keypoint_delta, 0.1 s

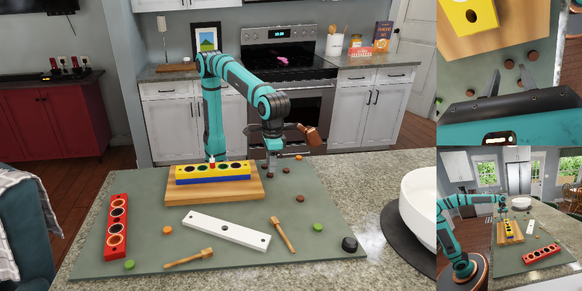R 158 550 840, 0 100 0, -5 0 100, 41. Base. Camera 610, -3 48 88, 100 5 0

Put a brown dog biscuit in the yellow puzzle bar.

R500521502501500498500501498 B500500500
